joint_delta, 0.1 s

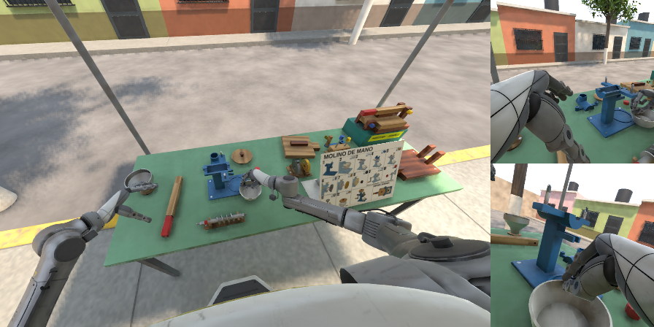R joints 18 39 -53 83 -29 9 89, 586 -103 58, 18 57 -80, 76 44 49, 0, tips 18 45 134, 26 57 135, 7 53 135, -11 45 65. L joints -13 37 1 131 66 -47 14, 479 264 212, 17 -67 -72, -93 13 -34, 104, tips 9 10 133, 25 -112 135, 7 -113 135, -11 -113 131. Torso joints 821. Base. Head -12 49. Camera 130 -15 757, 64 -13 -75, -20 -98 0

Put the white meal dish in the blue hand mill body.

R509517489524502484515500t499495500i500505500m500508500r500499503 Lt500500500 B500500500 E500500
